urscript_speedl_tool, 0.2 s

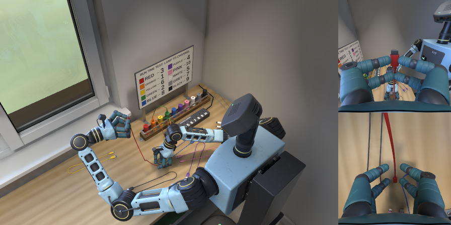R -67 1244 873, -35 92 -20, -49 0 87, 22, tips 18 -19 131, 19 19 131, -19 18 131, -19 -18 131. L -167 831 798, 86 0 50, 50 0 -86, 10, tips 19 13 108, 19 -13 108, -19 -6 109, -19 6 108. Base. Camera 1294, -1 70 71, 100 2 0

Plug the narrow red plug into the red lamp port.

speedl(in_tool([0.001, -0.001, 0.039, 0.00, 0.00, 0.00]), a=5) # right
rq_move(206) # right
set_thumb([0.000, 0.000, 0.000]) # right
set_index([0.000, 0.000, 0.000]) # right
set_middle([0.000, 0.000, 0.000]) # right
set_ring([0.000, 0.000, 0.000]) # right
speedl(in_tool([0.000, 0.000, 0.002, 0.00, 0.00, 0.00]), a=5) # left
rq_move(255) # left
set_thumb([0.000, 0.000, 0.000]) # left
set_index([0.000, 0.000, 0.000]) # left
set_middle([0.000, 0.000, 0.000]) # left
set_ring([0.000, 0.000, 0.000]) # left
set_base([0.000, 0.000, 0.00])
